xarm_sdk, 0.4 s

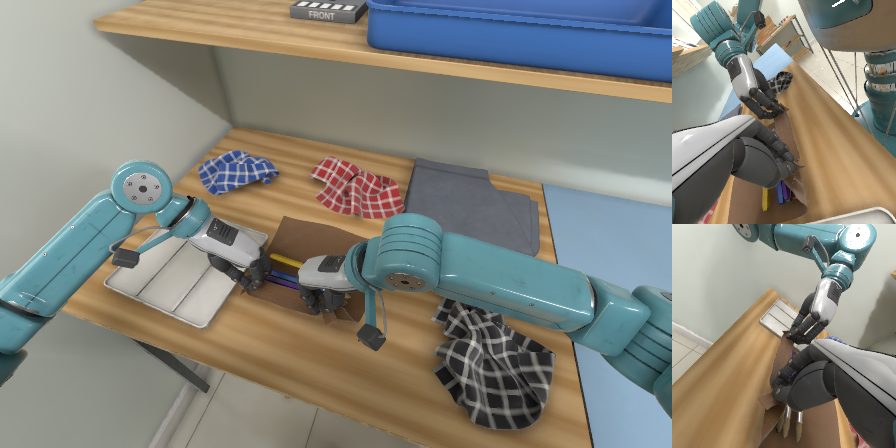R 380 67 859, -4 1 -100, 37 93 -1, 0, tips 16 45 123, 23 55 125, 3 53 124. L 405 208 859, -4 1 -100, -5 100 1, 0, tips 15 -46 122, 21 -59 125, 4 -56 123. Base. Head 9 49. Camera 160 12 1323, 65 10 -75, 15 -99 0
right.set_servo_cartesian([380.2, 66.7, 858.8, -179.6, -2.4, 158.0])
right.set_gripper_position(0)
right.move_thumb(15.7, 44.9, 122.7)
right.move_index(22.5, 55.1, 125.4)
right.move_middle(3.5, 52.6, 124.0)
left.set_servo_cartesian([404.8, 207.7, 859.4, 179.6, -2.0, -176.9])
left.set_gripper_position(0)
left.move_thumb(14.5, -46.2, 121.8)
left.move_index(20.8, -58.6, 124.6)
left.move_middle(4.4, -55.8, 123.4)
base.move(0.0, 0.0, 0.0)
head.move(8.7, 48.8)

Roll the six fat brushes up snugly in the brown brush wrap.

right.set_servo_cartesian([402.3, 62.6, 863.0, -179.2, -3.8, 157.9])
right.move_thumb(17.9, 63.3, 114.0)
right.move_index(19.8, 38.5, 118.2)
right.move_middle(4.5, 47.4, 120.9)
left.set_servo_cartesian([427.0, 203.5, 863.3, 179.2, -3.2, -176.9])
left.move_thumb(17.7, -61.1, 114.7)
left.move_index(20.1, -45.9, 119.7)
left.move_middle(4.6, -51.8, 121.4)
base.move(-0.1, 0.0, 0.0)
